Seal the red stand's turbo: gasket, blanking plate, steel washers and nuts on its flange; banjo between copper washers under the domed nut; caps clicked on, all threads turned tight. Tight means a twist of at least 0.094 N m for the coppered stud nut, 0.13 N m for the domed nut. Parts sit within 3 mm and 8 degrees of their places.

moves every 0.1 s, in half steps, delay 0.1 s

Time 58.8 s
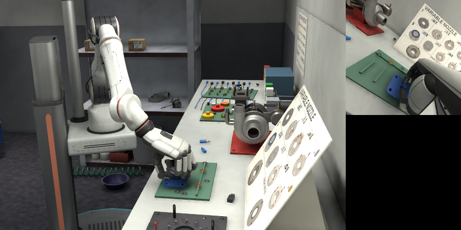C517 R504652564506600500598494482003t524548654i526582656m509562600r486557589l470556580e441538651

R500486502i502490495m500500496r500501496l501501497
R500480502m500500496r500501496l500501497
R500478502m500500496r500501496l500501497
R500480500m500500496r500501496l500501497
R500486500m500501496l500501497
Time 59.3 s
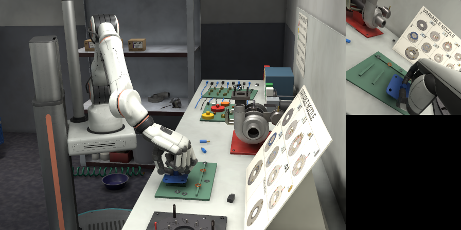C517 R504648564506600500598494482002t524548654i526581656m509562593r486558583l470558575e441536652

Rr499501498
Rm500502498r499502498
hold
hold
R510486520
R522470540
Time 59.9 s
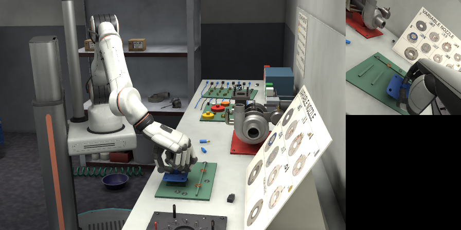C517 R504647565506600500598494482004t524548654i526581656m509564589r486560580l469559573e440536653

R537452562
R545442576
R551436588500500502500
R555432592
R555432592502500500500
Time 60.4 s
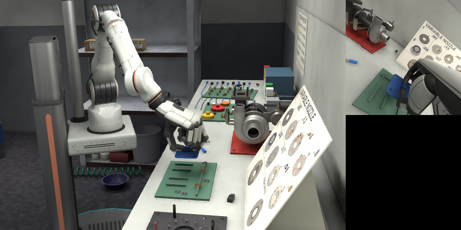C517 R515633583505600499598494481004t524548654i526581656m509564589r486560580l469559573e440528668

R553436592
R555438592502500500500
R557438594
R557442596
R555444594
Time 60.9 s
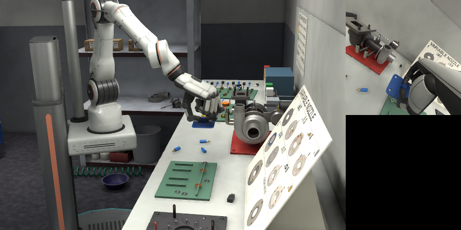C517 R531616608505600499598495481004t524548654i526581656m509564589r486560580l469559573e437521687

R555448596502500500500
R557450598
R559456600
R561460599
R561466601502502498500
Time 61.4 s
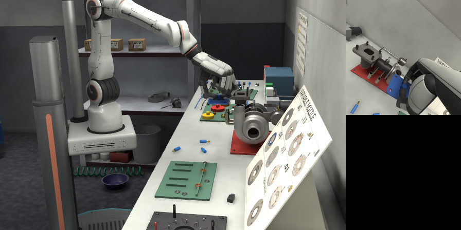C517 R549603636504600499598495481004t524548654i526581656m509564589r486560580l469559573e431519699

R561474601
R561484605
R563492605
R561502601
R553510592
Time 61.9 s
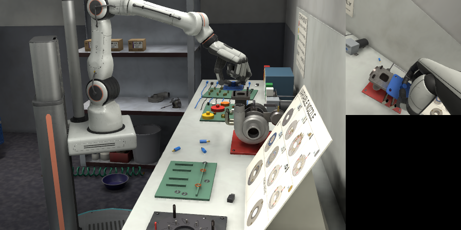C517 R564599661504600499598495480004t524548654i526581656m509564589r486560580l469559573e432519701

R541514570t502511495i501490495r500501499
R524512544
R512508520
R504504508
hold
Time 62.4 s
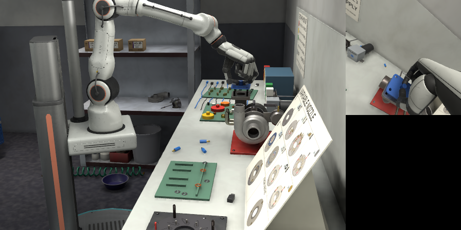C517 R573603675505600499598495480003t525548654i526581656m509564589r486561579l469559572e437520701

hold
hold
hold
hold
R496498498
hold
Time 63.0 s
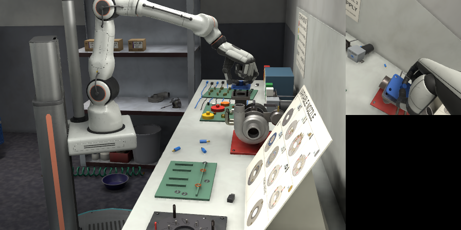C517 R573603675505600499598495480003t525548654i526581656m509564589r486561579l469559572e437520701

hold
R498498498
hold
hold
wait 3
R498502500500496500500
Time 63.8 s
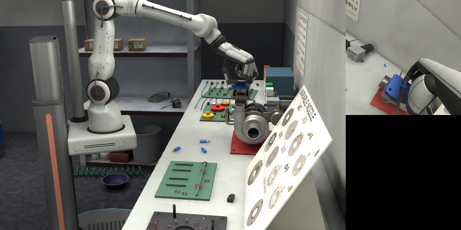C517 R572603675505600499598495480003t525548654i526581656m509564589r486561579l469559572e437520701

R500508500498494498500
R500510500500496498500
R500506500
R500504498
R500504498
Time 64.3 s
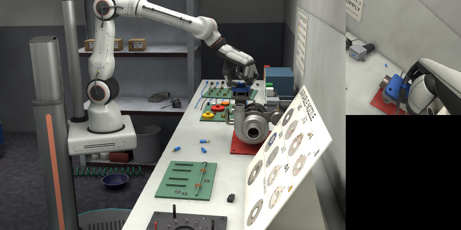C517 R573605675506600499598494483003t525548654i526581656m509564589r486561579l469559572e437520700

R498506500
R498506500
R498508500
R498512500
R498512500
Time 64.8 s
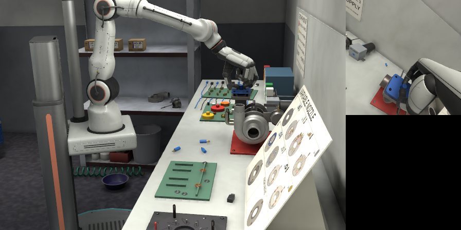C517 R573607674506600499598494483003t525548654i526581656m509564589r486561579l469559572e438520700

R498510500
R498508500
R498508500
hold
hold
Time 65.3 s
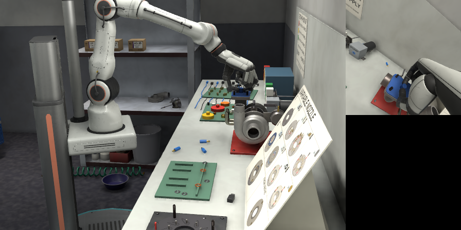C517 R573610674506600499598494483003t525548654i526581656m509564589r486561579l469559572e439520700

hold
Rt501506498i501495498
Rt499500500i500499500
Rt500499500i500501500
Rt500498500i500501500
Ri500502499
Rt501498499i500502499
Rt500496499i499504499
Rt500497500
Rt500500501i500503500m500498507r500500504l501497504
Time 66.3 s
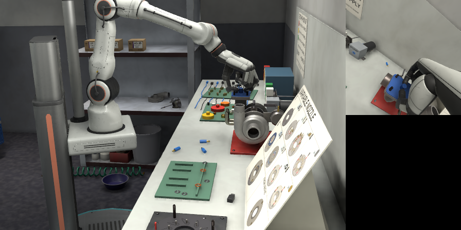C517 R573610674506600499598494483010t525544654i525586656m509564589r486561579l469559572e439520700

Ri500502501m500497510r500498505l501497508
R498492500t500502500m499498511r500497510l500499506
R498480500m499500507l500500504
R490464494500498500500m500501505r500499506l501499503
R480448484500496500500l501499504
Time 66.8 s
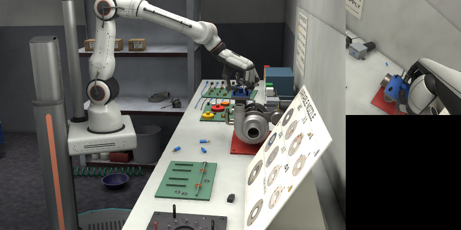C517 R572607674506600500598494483010t525544654i525589657m509562602r486557590l469557580e437520700

R462454458500494500500m500500502r500500503
R437478425500492502500m500500502l500500502
R423508403500488502500
R421524397500486500500
R425536397500486500500
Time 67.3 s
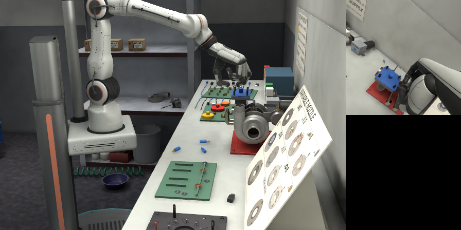C517 R560601660506600500599494490010t525544654i525589657m509562605r486557593l469556584e431519701

R429546397500486502500
R437554399500484502500
R441560398500484502500
R443566398500484502500
R449570400498484502500
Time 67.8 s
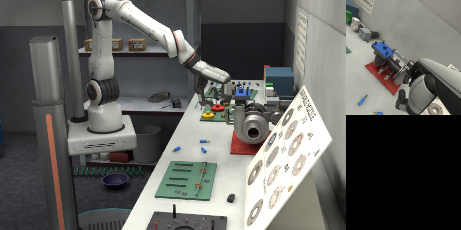C517 R542614633507600502600493504010t525544654i525589657m509562605r486557593l469556584e435520694

R457576402498486502500
R465582404498486502500
R473584410498486502500
R481588414498488502500
R491576432498492502500
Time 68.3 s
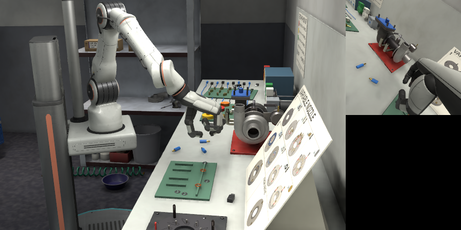C517 R531635606506600503598494519010t525544654i525589657m509562605r486557593l469556584e446527672

R498556454498496500500
R502530476
R502512490496500500500
hold
R500498502
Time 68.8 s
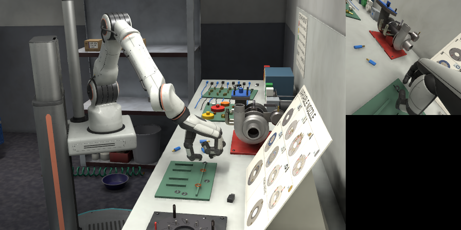C517 R530649595505600503597494523010t525544654i525589657m509562605r486557593l469556584e451535658

hold
hold
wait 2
R500498504
hold
hold
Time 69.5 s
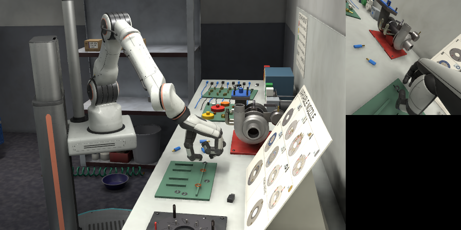C517 R530649595505600502597495523010t525544654i525589657m509562605r486557593l469556584e451535659

hold
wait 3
R498512512t500501500i500499500
R496524520
R496526516
R498518506
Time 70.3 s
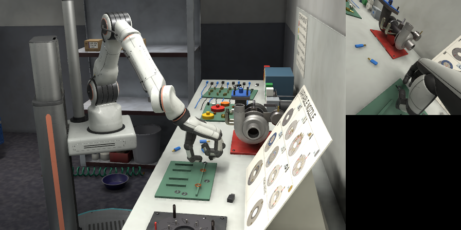C517 R530651597505600502597495523009t525545654i525589657m509562605r486557593l469556584e451535659

R500508502
hold
hold
hold
Rt499502500i500497499
Rt499504500i500495500
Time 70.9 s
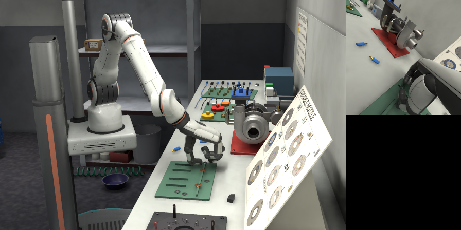C517 R530654597505600502597495523009t525545654i525588657m509562605r486557593l469556584e451535659

Rt500504500i501495500
Rt500503500i500495500
Rt500503500i500495500
Rt500503500i500495500
Rt500499499i500499499
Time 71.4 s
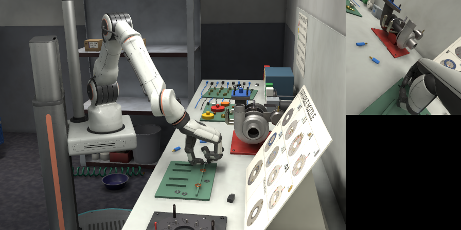C517 R530654598505600502597495523001t524550655i525582657m509562605r486557593l469556584e451535659

Rt501501498i501497497m500500496r500500497l501500497
Rm500499495r500500496l501501496
R500496502t501504499i501497499r500500496
R500490502m500500495r500500496l501501496
R500486502t500504499i500497499m500500495r500500496
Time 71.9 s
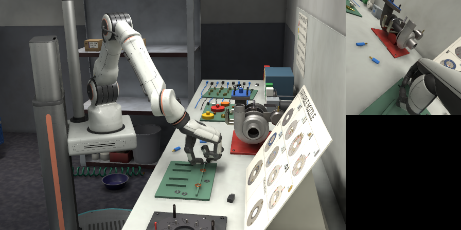C517 R530653598505600502597495523000t525550654i526581657m509561599r486557589l470557580e451535659

R498482502m500500496r500501496l500501497
R498484502i500496498m500500496r500501496l500501497
R498486502
R500492502t500503499m500501497r499501497l500501498
hold
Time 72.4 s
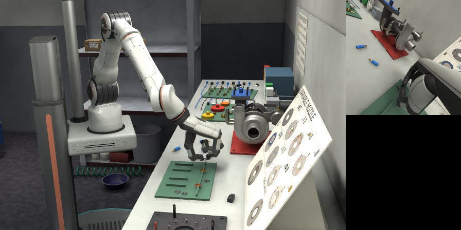C517 R529650598505600502597495523000t525550654i526581657m509562593r486558583l470558575e451534660

hold
Rm500501499r500502499
R500496504
R502478516500504500500
R508456532500510500500
R516432556500516500500
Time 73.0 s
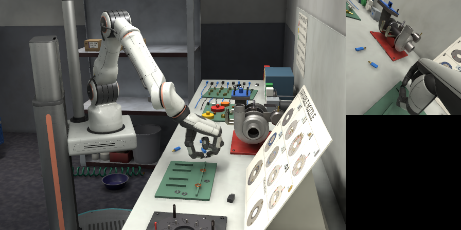C517 R531646601505600502598495519001t525550654i526581657m509563591r486560582l469559574e449531664

R523420576500524500500
R529414588500530500500
R531414590500532500500
R533420588500532500500
R531430582500532500500
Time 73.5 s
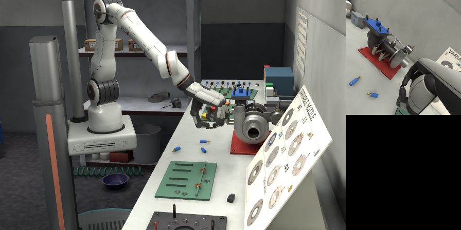C517 R538626620505600500600495495001t525550654i526581657m509563591r486560582l469559574e440522685

R531440574500528500500
R529448566502526500500
R527456562502524500500
R524460558500522500500
R526462554500522500500
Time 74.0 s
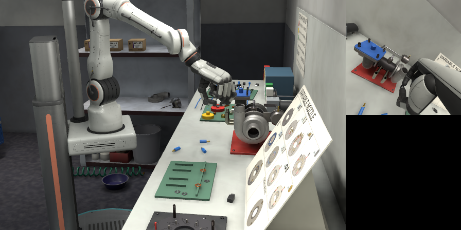C517 R546611640505600498595495469001t525550654i526581657m509563591r486560582l469559574e428519702

R528466554502522500500
R530468556502524500500
R532468560500524500500
R539468566500524500500
R543472570500526500500
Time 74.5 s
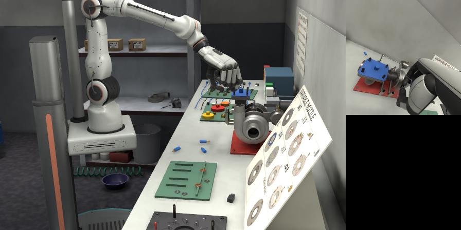C517 R554603653504600497587495451001t525550654i526581657m509563591r486560582l469559574e425519703

R557478582500530500500
R569486591500532500500
R579502593500530500500
R579518583500526500500
R560526559500518500500
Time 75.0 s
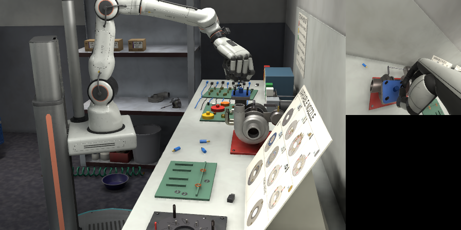C517 R572599676504600495570494429001t525550654i526581657m509563591r486560582l469559574e438520703

R540524536500512500500
R520512516
R508504506
R500500500502500498500
hold
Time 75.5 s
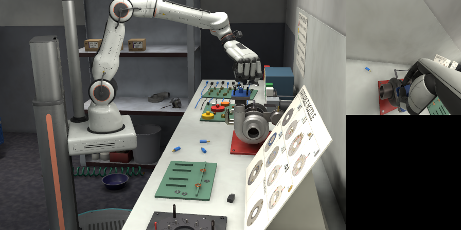C517 R580604683503600495564494423001t525550654i526581657m509563591r486560582l469559574e451523704

hold
hold
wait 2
R496498496
hold
hold
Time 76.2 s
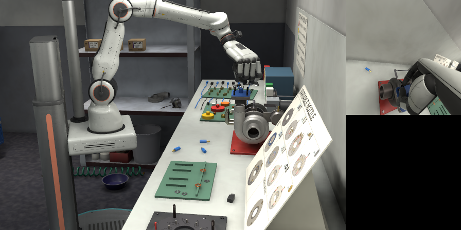C517 R580604683503600495564494423001t525550654i526581657m509563591r486560582l469559574e451522704

R498500500
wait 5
R498502500
R500506500
R500508498
R498506498
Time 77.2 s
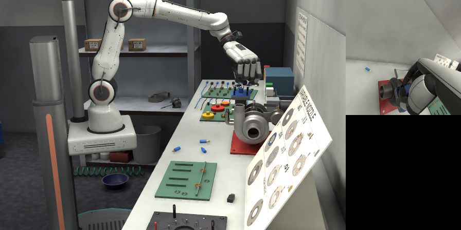C517 R580605683503600495564494423001t525550654i526581657m509563591r486560582l469559574e451523704

R496506496500502500500
R498506496
R498506498500500500500
R498506500
R498508500
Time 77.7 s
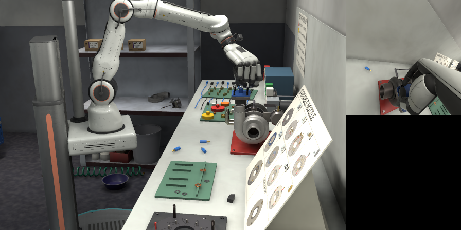C517 R580607682503600495563494423001t525550654i526581657m509563591r486560582l469559574e452523704

R498510500
R498510500
R498508500
R498504500
hold
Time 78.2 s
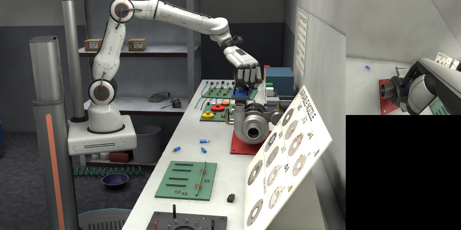C517 R580610682503600495564494423001t525550654i526581657m509563591r486560582l469559574e452523704

hold
Rt499501500i500498499
Rt500499500i500499500
Ri500501500
Rt501498500i500502500
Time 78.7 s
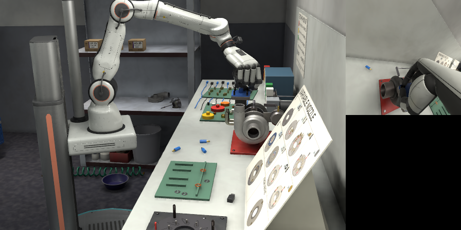C517 R580610682503600495564494423001t525549654i526581657m509563591r486560582l469559574e452523704

Rt500497500i499503500
Rt500496500i499504500
Rt500495500i500504500
Rt500496500
Ri500501500
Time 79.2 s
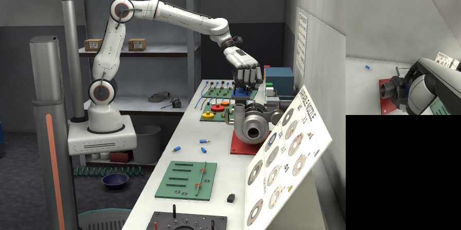C517 R580610682503600495564494423010t525544654i525587657m509563591r486560582l469559574e452523704

Rt500499500
R498492500t500501500
R498478500
R484462496500498500500t500502500i500501500m500499505r500498504l501498503
R462452486500492500500m500499508r500497505l501497504
R440456460500486500500m499499510r500497506l500499503
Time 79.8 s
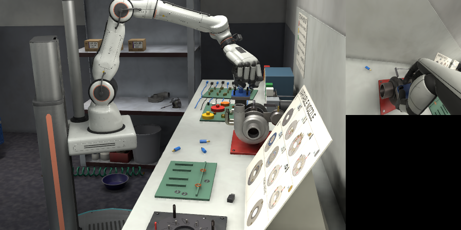C517 R578605682503600495565494424009t525545654i525587657m509562594r486559584l470557576e447521704

R425476429500482500500i500501500m499500508r500497505l500499502
R421496403502478500500m500500503r500498504l500500502
R425512393502474500500m500500503r500500503l501500502
R435520395500474500500r500501502l501500502
R443522404498476500500r500501502l500500502
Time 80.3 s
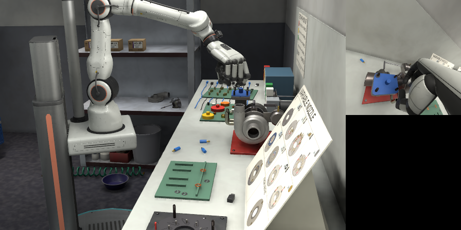C517 R561602663504600497577495437009t525545654i525588657m509562603r486556590l469556580e430519702

R451522414498478500500r500501502l500500502
R459522424500480500500r500501502l500500503
R463522430500480500500
R465522434498480500500
R467522434498480500500
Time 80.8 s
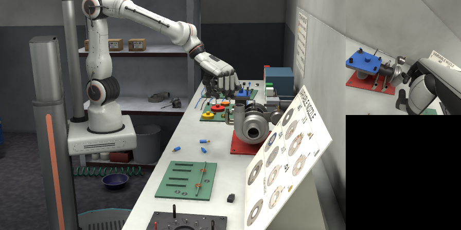C517 R547609639505600498590495456009t525545654i525589657m509561605r486557594l469556584e427519702

R467524434500480500500
R465526430500478500500
R463528424498476500500
R459532414498474500500
R455538404500470500500
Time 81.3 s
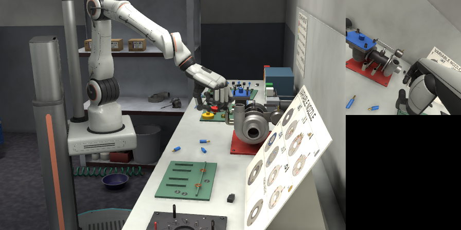C517 R538616619505600499597495476009t525545654i525589657m509561605r486557594l469556584e435520692

R453542396500468500500
R451546390500466500500
R451546390500466500500
R451548390498468500500
R451548392498470500500
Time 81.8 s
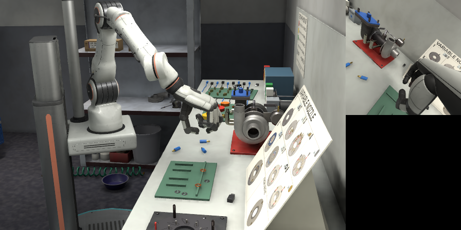C517 R526627594506600502600494503009t525545654i525589657m509561605r486557594l469556584e443527671

R453550392500470500500
R455550396500474500500
R457550400498476502500
R461544408498478502500
R467540418498482500500
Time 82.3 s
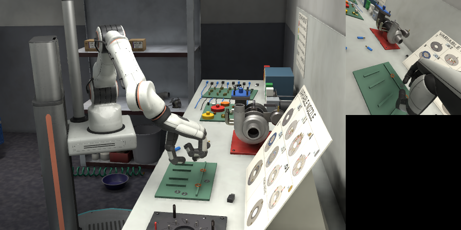C517 R512641562506600503594494532009t525545654i525589657m509561605r486557594l469556584e447554636

R471538426498486500500
R478532442498490500500
R486524462498494500500
R494512480498496502500
R498506490
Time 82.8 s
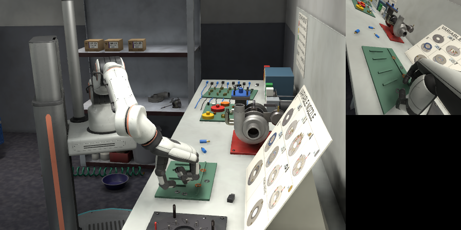C517 R506650547506600504590493542009t525545654i525589657m509561605r486557594l469556584e447573624

hold
R500498500
hold
hold
hold
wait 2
